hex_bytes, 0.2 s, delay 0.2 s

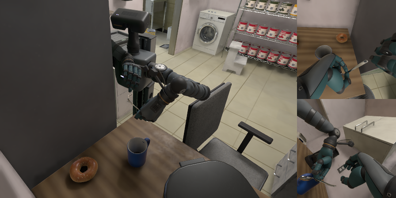R -41 400 598, -6 51 -86, 40 -78 -49, 28, tips 15 25 124, 21 68 125, 4 68 125, -12 69 122, -28 71 109. L -6 509 565, -39 74 55, 52 -32 79, 0, tips 18 -36 106, 20 -51 107, 6 -45 65, -10 -42 57, -22 -41 52. Camera 640, 4 61 79, 100 -7 0

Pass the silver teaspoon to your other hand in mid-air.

8057D77FB79B77B6F4B488008008008008008008008008008008008008008008008698257827628D1775FF1800800800800800800800800800800800800800800800
